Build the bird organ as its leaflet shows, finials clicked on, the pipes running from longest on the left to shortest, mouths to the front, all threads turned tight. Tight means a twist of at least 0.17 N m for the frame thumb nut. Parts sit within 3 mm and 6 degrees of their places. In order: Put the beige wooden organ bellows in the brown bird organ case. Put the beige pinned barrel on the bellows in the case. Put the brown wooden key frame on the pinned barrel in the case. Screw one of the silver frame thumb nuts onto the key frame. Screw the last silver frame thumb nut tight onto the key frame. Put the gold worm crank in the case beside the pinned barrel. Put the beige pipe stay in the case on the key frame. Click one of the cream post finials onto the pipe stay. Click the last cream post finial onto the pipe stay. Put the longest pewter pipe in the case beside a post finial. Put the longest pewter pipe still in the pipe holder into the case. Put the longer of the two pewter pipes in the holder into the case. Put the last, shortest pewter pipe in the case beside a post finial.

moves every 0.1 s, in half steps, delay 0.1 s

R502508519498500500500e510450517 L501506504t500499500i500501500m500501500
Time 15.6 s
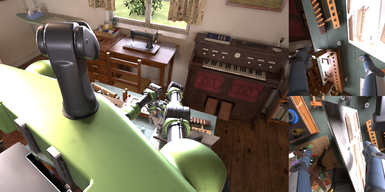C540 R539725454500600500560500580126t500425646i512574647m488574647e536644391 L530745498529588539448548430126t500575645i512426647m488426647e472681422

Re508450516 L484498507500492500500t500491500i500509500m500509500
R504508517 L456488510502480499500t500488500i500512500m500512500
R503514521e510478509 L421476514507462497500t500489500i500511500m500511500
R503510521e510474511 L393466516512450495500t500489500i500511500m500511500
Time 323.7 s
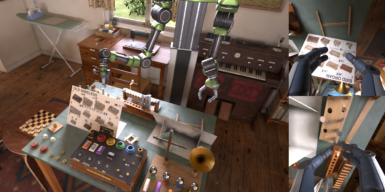C540 R427727559501600505505495600025t500478645i512521646m488521647e499700599 L612714504476594476590512457044t500531645i512469647m488470647e639707586

R360482518500498502500
R360484518
R362490517
R369496516500498502500
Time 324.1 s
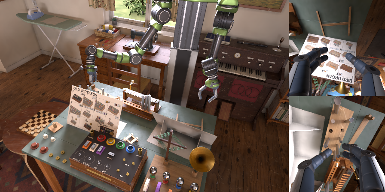C540 R403724562501600505504495600025t500478645i512521646m488521647e480688597 L612714504476594476590512457044t500531645i512469647m488470647e639707586

R381508515
R396520512
R420538508
R441552505
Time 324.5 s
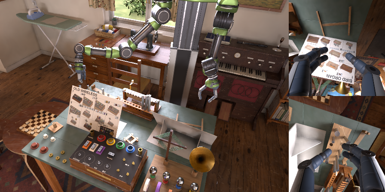C540 R385725565501600504503496600025t500478645i512521646m488521647e467677596 L612714504476594476590512457044t500531645i512469647m488470647e639707586

R465554500
R482546498
R493530496
hold
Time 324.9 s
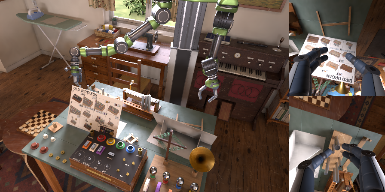C540 R377733566500600504503496600025t500478645i512521646m488521647e460669596 L612714504476594476590512457044t500531645i512469647m488470647e639707586

hold
hold
hold
hold
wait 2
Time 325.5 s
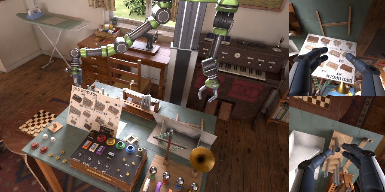C540 R377734566500600504503496600025t500478645i512521646m488521647e460669596 L612714504476594476590512457044t500531645i512469647m488470647e639707586

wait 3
R501514496
R505526497
R505536497
R500536498
R497532497
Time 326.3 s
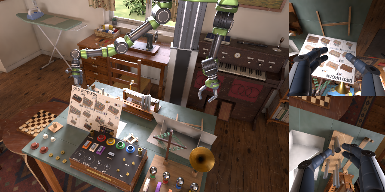C540 R378737566500600504503496600025t500478645i512521646m488521647e461670596 L612714504476594476590512457044t500531645i512469647m488470647e639707586

R495526497
R495518495
hold
hold
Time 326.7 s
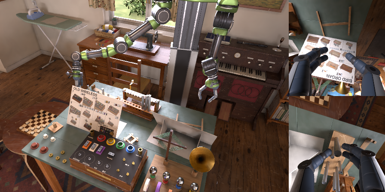C540 R378742566500600504503496600025t500478645i512521646m488521647e460669596 L612714504476594476590512457044t500531645i512469647m488470647e639707586

hold
Rt500503500i500496500m500495500
Rt500504500m500494500
Rt500504500i500496500
Rt500504500i500495500m500494499
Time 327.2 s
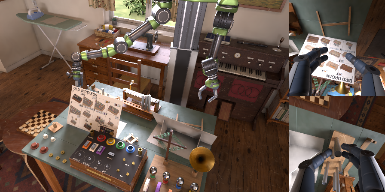C540 R378742566500600504503496600020t500480645i512518646m488518647e460669596 L612714504476594476590512457044t500531645i512469647m488470647e639707586

Rt500504500m500494499
Rt500504500i500495500m500495500
Rt500504500i500495500m500495500
Rt500501500i500499500m500499500
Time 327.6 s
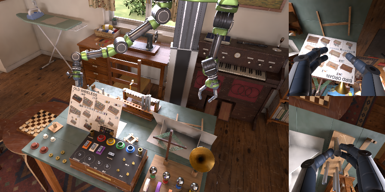C540 R378742566500600504503496600011t500484645i512514647m488512647e460669596 L612714504476594476590512457044t500531645i512469647m488470647e639707586

Rt500504498i500498498m500497498
Rt500508496i500495497m500495497
R495500497t500509496i500493497m500493497 L498504500500500502500
R497478497 L486504517496498518500
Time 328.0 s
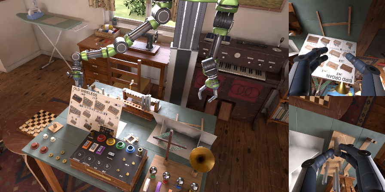C540 R378742566500600504503496600009t500486645i512513646m488511646e460669596 L612714504476594476590512457044t500531645i512469647m488470647e639707586

R499452498 L468504538494498535500
R500432498500498500500 L448500564492498558500
R500420498 L432496580495502575500
R505412495499500506500 L419490590503504585500
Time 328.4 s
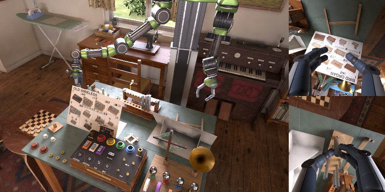C540 R378733566500600504503496600008t500486644i512513646m488511646e462671596 L605714511456585472585530458044t500531645i512469647m488470647e645708599

R512402491497500512500 L414484593514508588500
R527394482494500517500 L411474588530510583500
R543392473493500521500 L412470586542512576500
R566392464491500520500 L411464582554510566500
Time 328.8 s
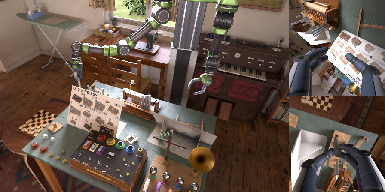C540 R380719565494600502503498600008t500486644i512513646m488511646e466676596 L591711526423560478563565458044t500531645i512469647m488470647e649706611

R585398454491500520500 L413460580563508554500
R605406449489500520500 L421458572565506540500
R616416445488500518500 L434462562559504528500
R628430444489500514500 L452470546545502517500
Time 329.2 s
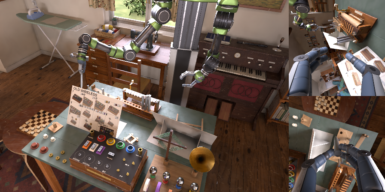C540 R393700559481598497503504600008t500486644i512513646m488511646e477686595 L576703541406535497535592483044t500531645i512469647m488470647e650706612

R635442443487500511500 L468480531533500510500
R640454445488500507500 L482490514
R642462445489500504500
R646472448490500500500
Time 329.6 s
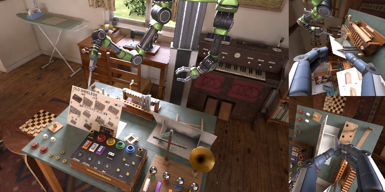C540 R415689550473596490502511599008t500486644i512513646m488511646e490695594 L569698548404527504527596504044t500531645i512469647m488470647e650707609

R647482451490500498500
R650492455491498494500
R652500458494498490500
R650510464497498485500
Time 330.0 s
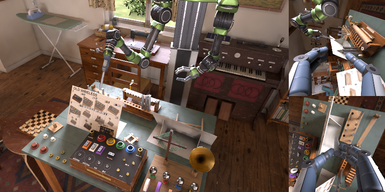C540 R440685542473595484502517599008t500486644i512513646m488511646e504700594 L569697548404527504527596504044t500531645i512469647m488470647e649707608

R649520468502500484500
R649532471505500481500
R646544475509500480500
R640560480513500478500
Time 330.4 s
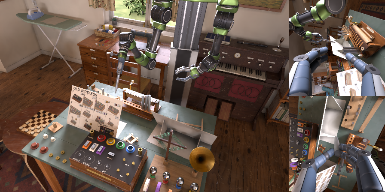C540 R466687537481597484503517599008t500486644i512513646m488511646e516704596 L569697548404527505527596504044t500531645i512469647m488470647e649707608

R632576482517500479500
R614598486519500480500
R595614490523500483500
R567620493522500485500
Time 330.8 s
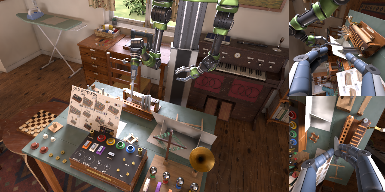C540 R490699534492599493504507600008t500486644i512513646m488511646e527707602 L569697548404527505527596504044t500531645i512469647m488470647e649707608

R541614493521500489500
R520592494514500493500
R507566496
R501538496502500499500
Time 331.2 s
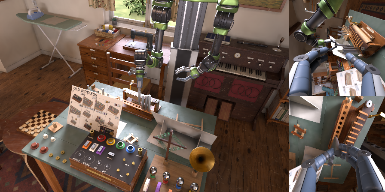C540 R499718534499600505505495600008t500486644i512513646m488511646e532708609 L569697548404527505527596504044t500531645i512469647m488470647e649707608

hold
hold
hold
hold
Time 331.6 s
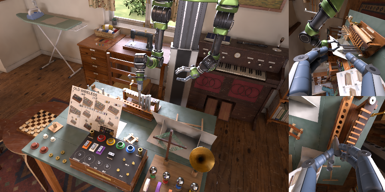C540 R500722534500600506505494600008t500486644i512513646m488511646e533708610 L569697548404527505527596504044t500531645i512469647m488470647e649707608

hold
R500504498
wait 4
R499504496
hold
R499506496t500507498m500492497 L497504495
R499506496
hold
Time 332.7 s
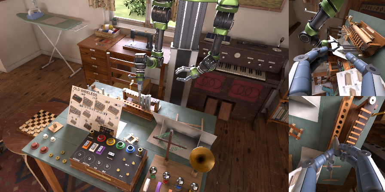C540 R500722534500600506505494600008t500486645i512513646m488511646e533708610 L569697548404527505527596504044t500531645i512469647m488470647e649707608

hold
hold
R500504498500494500500
R500506498500488500500
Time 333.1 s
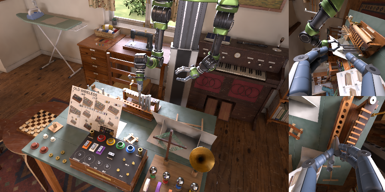C540 R500722534500600506504494600008t500486645i512513646m488510646e533708611 L568697548404527505527596504044t500531645i512469647m488470647e649707608

R500506500500484502500
R500506500500484502500
R500506500500486502500
R500508498500488500500
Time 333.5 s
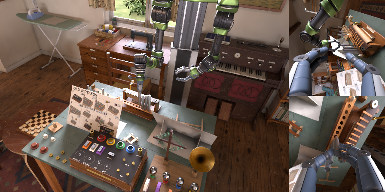C540 R500723534498600506496494600008t500486645i512513646m488510646e533708611 L568697548404527505527596504044t500531645i512469647m488470647e649707608

R500518498
R501530496500496500500
R501540496
R499542496
